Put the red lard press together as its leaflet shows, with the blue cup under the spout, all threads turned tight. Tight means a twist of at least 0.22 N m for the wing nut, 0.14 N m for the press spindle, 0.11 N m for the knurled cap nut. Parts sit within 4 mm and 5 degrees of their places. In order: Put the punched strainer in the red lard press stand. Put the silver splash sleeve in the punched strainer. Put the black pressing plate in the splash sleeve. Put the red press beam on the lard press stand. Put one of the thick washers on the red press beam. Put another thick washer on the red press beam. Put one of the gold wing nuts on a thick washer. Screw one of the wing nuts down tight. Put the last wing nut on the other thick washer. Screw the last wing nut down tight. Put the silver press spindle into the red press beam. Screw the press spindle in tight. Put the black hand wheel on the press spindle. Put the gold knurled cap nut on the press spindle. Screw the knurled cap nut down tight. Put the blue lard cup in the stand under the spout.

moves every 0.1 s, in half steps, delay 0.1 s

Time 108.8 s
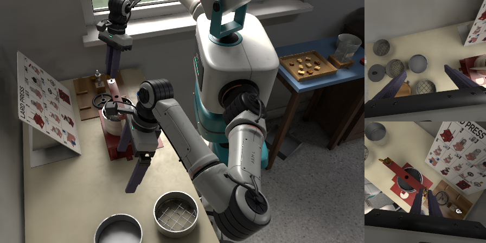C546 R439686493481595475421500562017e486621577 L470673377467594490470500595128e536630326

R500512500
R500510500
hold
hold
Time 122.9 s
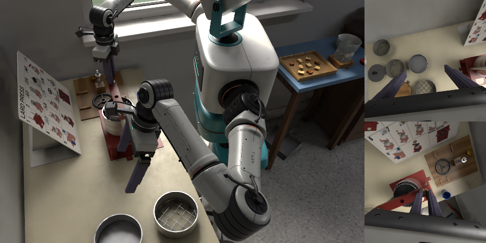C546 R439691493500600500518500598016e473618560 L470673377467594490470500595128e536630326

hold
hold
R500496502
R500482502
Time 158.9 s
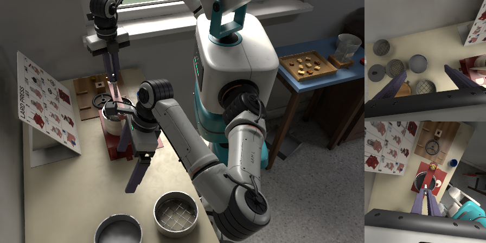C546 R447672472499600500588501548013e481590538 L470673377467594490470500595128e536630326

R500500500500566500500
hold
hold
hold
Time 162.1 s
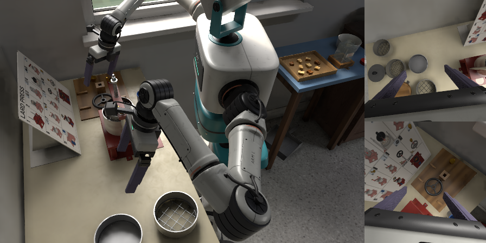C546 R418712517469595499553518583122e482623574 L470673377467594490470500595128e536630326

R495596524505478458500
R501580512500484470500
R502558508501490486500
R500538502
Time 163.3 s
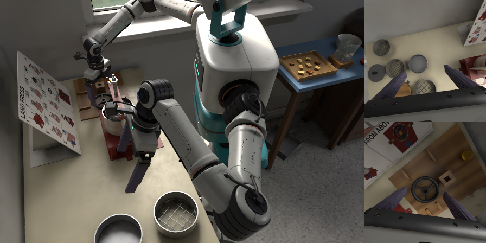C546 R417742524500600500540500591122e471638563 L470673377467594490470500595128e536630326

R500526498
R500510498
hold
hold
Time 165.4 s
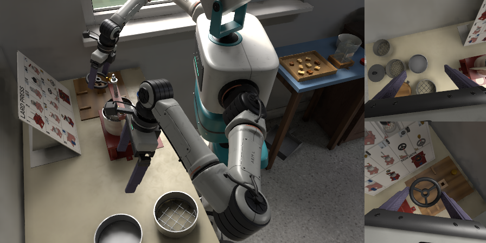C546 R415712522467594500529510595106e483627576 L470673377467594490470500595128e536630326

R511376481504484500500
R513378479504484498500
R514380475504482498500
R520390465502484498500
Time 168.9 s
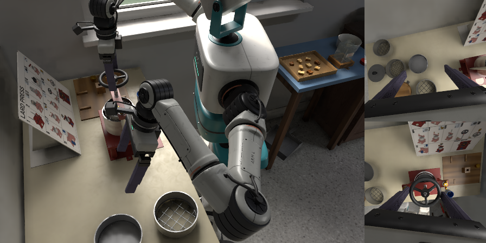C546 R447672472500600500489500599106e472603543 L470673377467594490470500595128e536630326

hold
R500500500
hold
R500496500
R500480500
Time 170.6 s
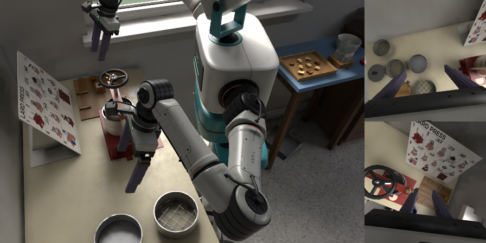C546 R425671505469595495435482574046e485611571 L470673377467594490470500595128e536630326

R455588577526444504500e510542527
R455588579526444504500e511534523
R455588579526446504500
R455586579526448502500
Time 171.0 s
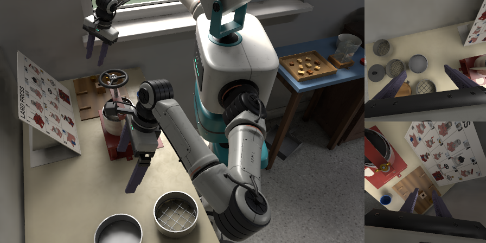C546 R415690523467594500412469536046e487621578 L470673377467594490470500595128e536630326

R455588577526448500500
R455588577524450501500
R455588577524454499500
R461588581533460482500
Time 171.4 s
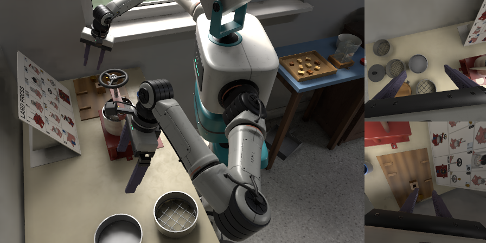C546 R405710540466594505406467494046e487629580 L470673377467594490470500595128e536630326

R465586580542468465500
R474580564540474463500
R483570547530482472500
R490554531517490485500
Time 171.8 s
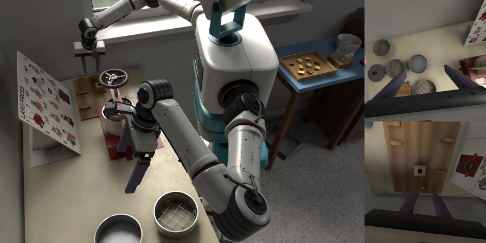C546 R399729556486596525406495466046e475636568 L470673377467594490470500595128e536630326

R495538514
R496518502
hold
hold
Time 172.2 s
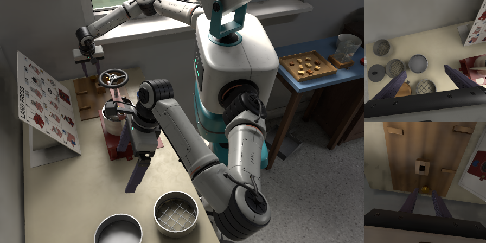C546 R398735559489595529407500464046e471641562 L470673377467594490470500595128e536630326

R500500498
R500504500
R498518504
R495532508
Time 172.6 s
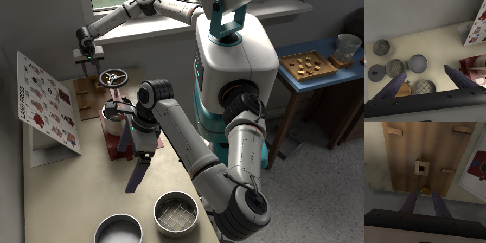C546 R398736559489595529407500464046e471642562 L470673377467594490470500595128e536630326

R495540510
R495538512
R497530510
R498520506
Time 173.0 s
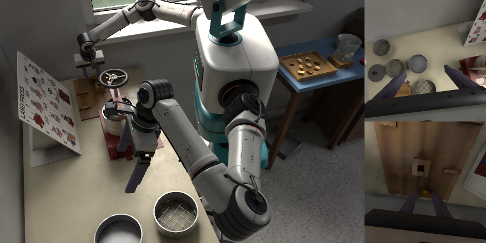C546 R397744562489595529407500464046e470647559 L470673377467594490470500595128e536630326

R498510502
hold
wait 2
R500500500500500500469
hold
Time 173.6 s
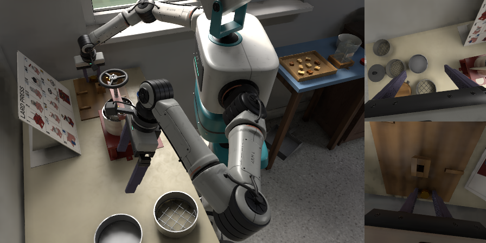C546 R397746562489595529407500464046e469648559 L470673377467594490470500595128e536630326

hold
hold
hold
hold
R502490498e500486502
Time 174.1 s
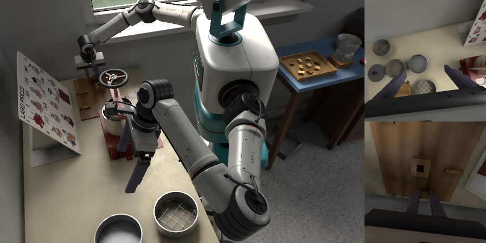C546 R397746562489595529407500464029e469648559 L470673377467594490470500595128e536630326

R504474492
R505446484
R511418475
R512398471
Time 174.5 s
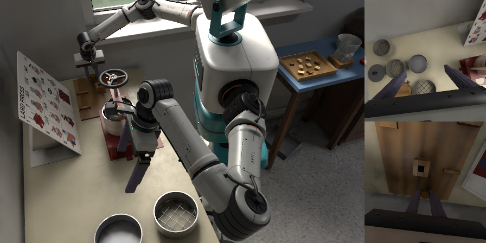C546 R397740560489595529407500464029e470644560 L470673377467594490470500595128e536630326

R514388467
R519388459498492496500
R527392446498476492500
R536400434495458488500
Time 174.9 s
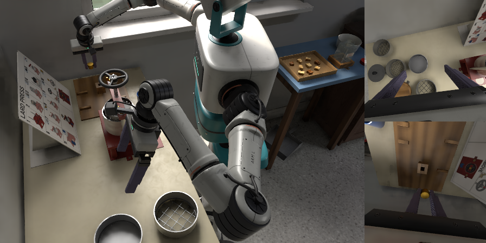C546 R400717553488595528408500461029e473631565 L470673377467594490470500595128e536630326

R545412421493444484500e519454511
R549424415491434485500e519460509
R551434415491428485500e514472507
R551438417491426487500e512480507
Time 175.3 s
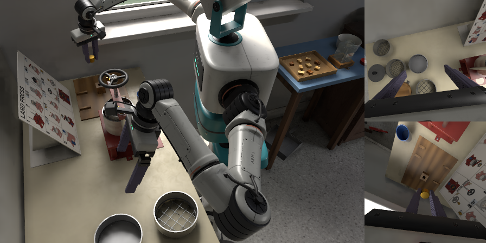C546 R409698537487597519430504429029e478621568 L470673377467594490470500595128e536630326

R547440419489426491500e510478503
R547444419490426493500
R545444421490426497500
R543444423492426498500
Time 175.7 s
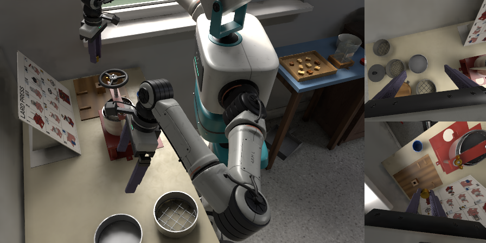C546 R420685519487599505479502402029e481617569 L470673377467594490470500595128e536630326

R545442423492426500500
R547442421490426503500
R547442421490426507500e502482492
R549440419491428509500e499478486
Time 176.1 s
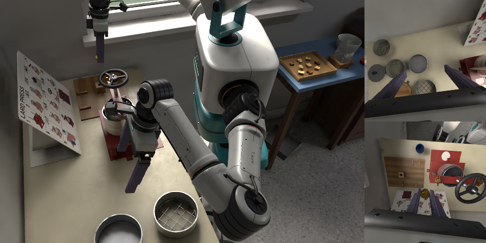C546 R429672502488599491534496406029e481614568 L470673377467594490470500595128e536630326

R551434413491428511500
R551434413491434513500
R549438417491442513500
R542458433493454510500
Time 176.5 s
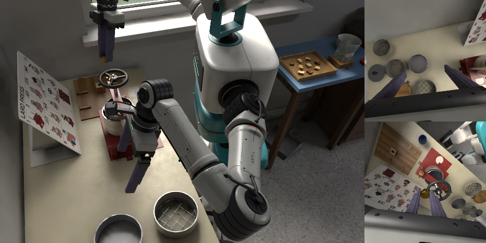C546 R440658483487597478578496437029e480610564 L470673377467594490470500595128e536630326

R529492454495470508500
R516520475496484504500e496504496
R505532492e498508504
R500526498500498500500e498508504
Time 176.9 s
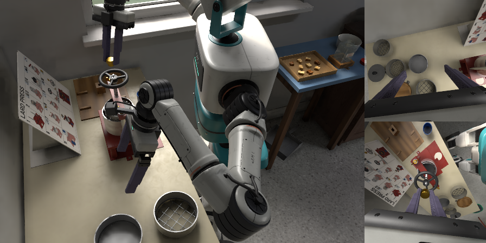C546 R447655472488595472591500459029e478609561 L470673377467594490470500595128e536630326

hold
hold
hold
R500508502
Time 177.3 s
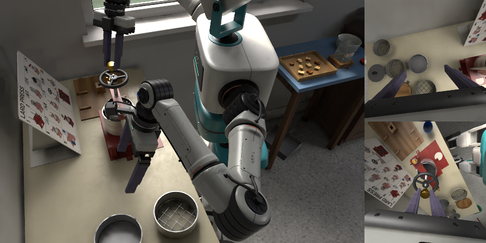C546 R447658472488595472592500460029e478610561 L470673377467594490470500595128e536630326

R500516504
R500526504
R500530502
R500524500
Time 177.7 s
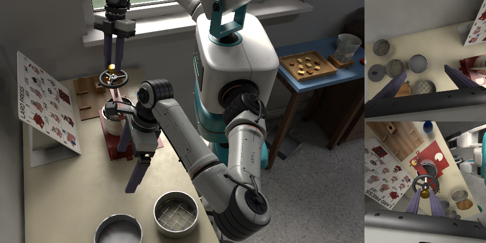C546 R447663472488595472592500460029e478611562 L470673377467594490470500595128e536630326

R500514500
R500508500
R500508500
hold
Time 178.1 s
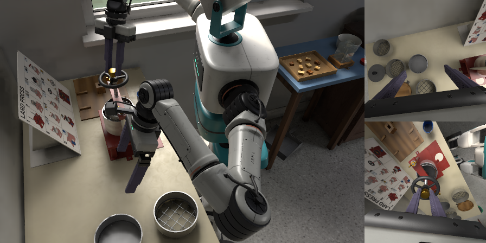C546 R447666472488595472592500460029e477613562 L470673377467594490470500595128e536630326

hold
R500504500500534500500
R500504500500570500500e509466487
R500504500500584500500
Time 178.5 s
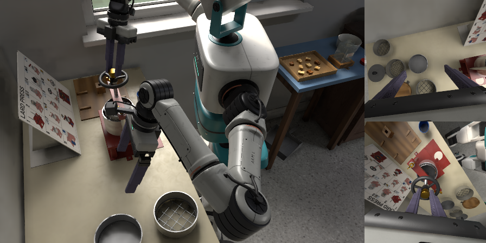C546 R447666472483595474583500444029e477612562 L470673377467594490470500595128e536630326

R500504500500584500500
R500504500500582500500
R500504500500582498500e499456448
R498504500500584498500
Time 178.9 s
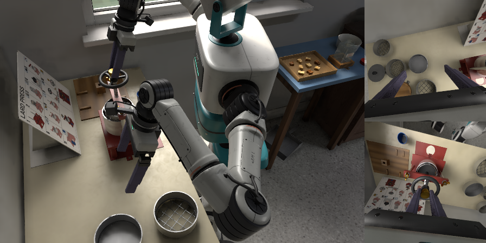C546 R447666472471595489535500406029e478603555 L470673377467594490470500595128e536630326

R500504500500584500500
R500504502500584500500
R500504502500584500500e502472436
R500504502500584500500
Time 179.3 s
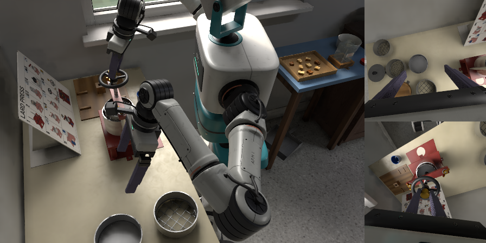C546 R447666472470595508473500404029e477595542 L470673377467594490470500595128e536630326

R500504502500584500500
R498504502500584500500e501488444
R500504502500582500500
R500504502500582500500
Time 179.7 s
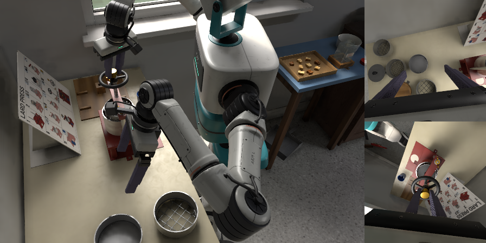C546 R447666472481595525421500438029e478591529 L470673377467594490470500595128e536630326

R500504502500578500510
R500504502500550500500
hold
hold
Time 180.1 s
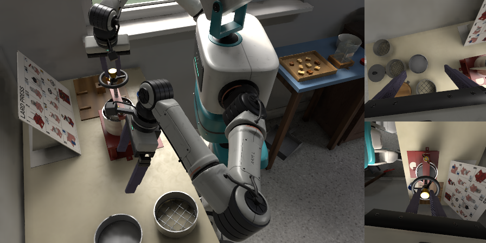C546 R447666472493595531402500479029e477592521 L470673377467594490470500595128e536630326

hold
hold
R500500498498492498500
R500500500491458487500e494506530
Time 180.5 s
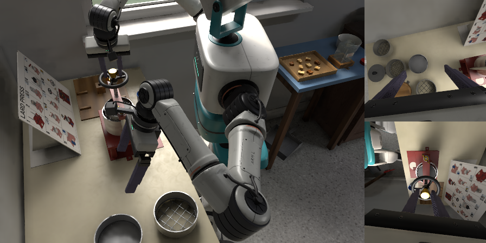C546 R447667472493595530402500478039e477592522 L470673377467594490470500595128e536630326

R500498502484422475500
R500498502478404473500
R498498500477400477500e486536565
R500498500477398481500
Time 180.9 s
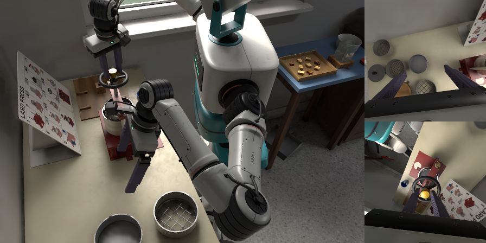C546 R447666472496599514432508427039e474596532 L470673377467594490470500595128e536630326

R500496500479398487500
R500498500488398493500
R500500500496396496500e491522511
R500502500500396498500
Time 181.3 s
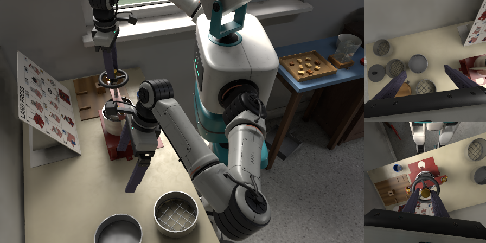C546 R447666472500600500503500400039e472605543 L470673377467594490470500595128e536630326

R500500500500398500500
R500500500500398502500
R500500500500406500476e494512498
R500500500502442500500
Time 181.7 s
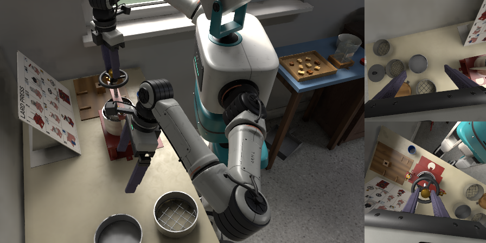C546 R447666472500600499572500430039e469609544 L470673377467594490470500595128e536630326

R502500500502478500500
R502500500500496500500
hold
hold
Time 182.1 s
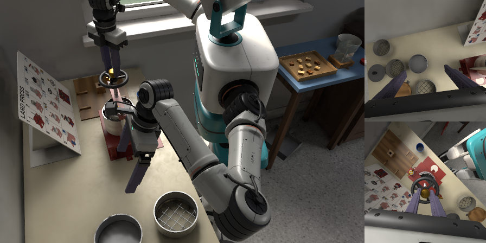C546 R447666472500600500583500444029e469610543 L470673377467594490470500595128e536630326

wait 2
R498500500500544500500
R500500500500590500500
R500500500500606500500
R498500500500606500500e512476499
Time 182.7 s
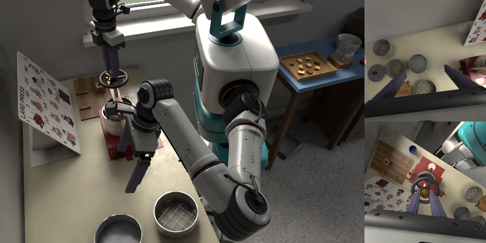C546 R447666472500600500560500420029e470609543 L470673377467594490470500595128e536630326

R498500500500604500500
R498500502500604500500
R498500502500606500500e512476499
R498500502500606500500
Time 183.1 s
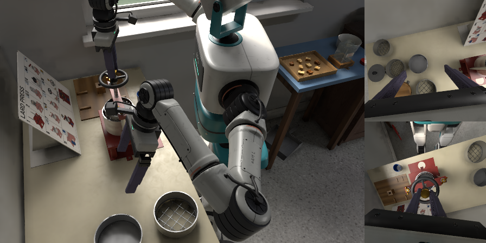C546 R447666472500600500486500401029e472604543 L470673377467594490470500595128e536630326

R498500502500606502500
R498500502500606500500e516474495
R498500502500606500500
R500500504502606500500
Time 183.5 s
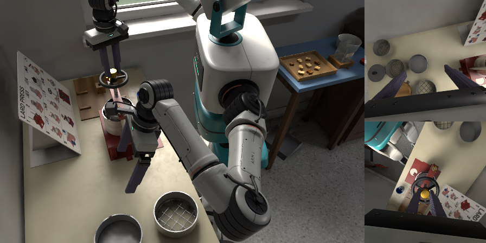C546 R447666472500600500419500442029e475599542 L470673377467594490470500595128e536630326

R500500504502606500500e517472491
R500500504502604500500
R500502504502604500500
R502502504502606500500e521470487
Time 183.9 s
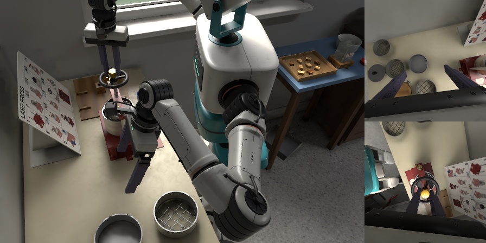C546 R447666472500600499402500517029e478593540 L470673377467594490470500595128e536630326

R502502504502606500500
R502502502502606498500
R502502502500606498500e525470480
R502502502500604500500
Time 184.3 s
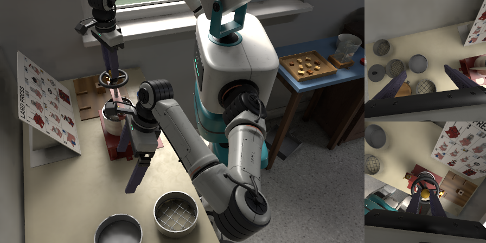C546 R447666472500600500444500583029e482588537 L470673377467594490470500595128e536630326

R502502502500604500500e517480485
R502502502500606498500e511488489
R502502500500606498500e504496496
R502502500500604500500e498502500
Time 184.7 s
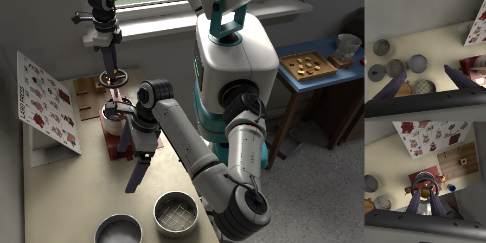C546 R446666472500600500520500598029e487582534 L470673377467594490470500595128e536630326

R502502500500604500500e500500500
R502502500500606498500e500500500
R502502500500606498500e498502502
R502502500500598500510
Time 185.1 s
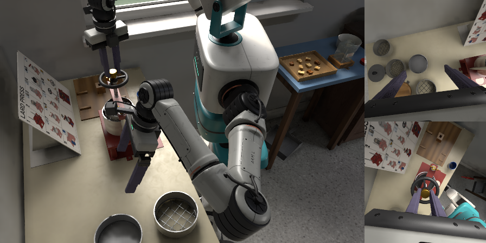C546 R447666472500600500584500554029e487582534 L470673377467594490470500595128e536630326

R502502498500562500500
R500500498
hold
hold
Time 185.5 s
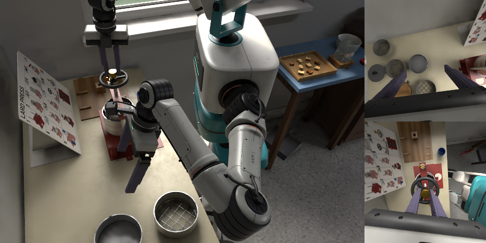C546 R447666472500600500600500509030e488581532 L470673377467594490470500595128e536630326

R500500500
R500500500500492500500
R500500500500456500500
R500500500500416500500
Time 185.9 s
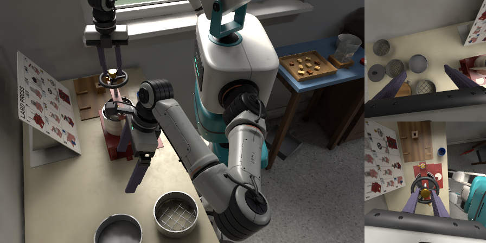C546 R447666472500600500599500512039e488581532 L470673377467594490470500595128e536630326

R500500502500398500500
R500500502500396500500
R500500500500396500500
R500500500500394500500
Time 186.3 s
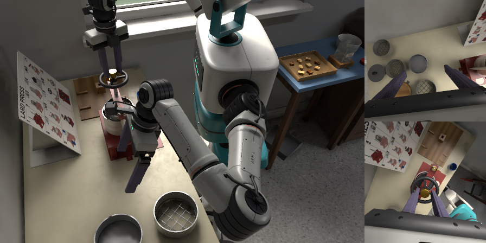C546 R447666472500600500568500573039e483587537 L470673377467594490470500595128e536630326

R498500500500394500500
R500502500500396500500
R500500500500396500500e485524509
R500500500500394500500
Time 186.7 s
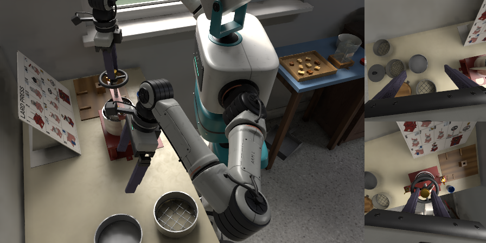C546 R447666472500600500495500600039e478594541 L470673377467594490470500595128e536630326

R500500500500394500500
R500500500500396500500
R500500500500396500500e488520505
R500500500500394500500
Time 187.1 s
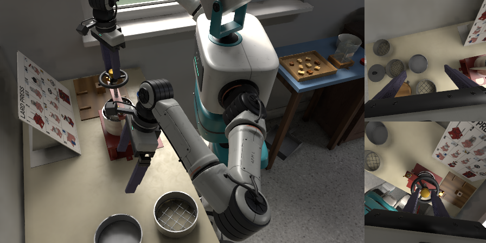C546 R447666472500600500425500566039e474600542 L470673377467594490470500595128e536630326

R500502500500394500500
R500502500500396500500
R500500500500396500500e490518501
R500500500500394500500
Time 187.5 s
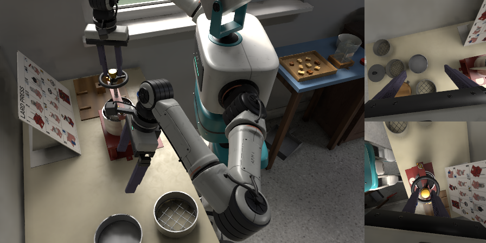C546 R447666472500600500400500493039e472605543 L470673377467594490470500595128e536630326

R500500500502394500500
R500500500502394500500
R500500500500396500500e492518498
R500500500500396500500
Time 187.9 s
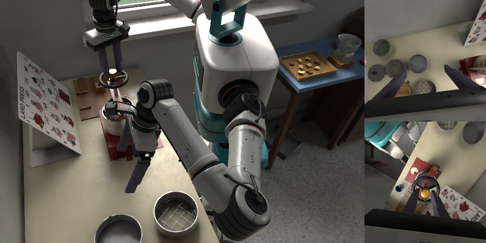C546 R447666472500600500436500423039e469609543 L470673377467594490470500595128e536630326

R500500500500394500500
R500500500500394500500e492516498
R500502500500396500500
R500500500500396500500
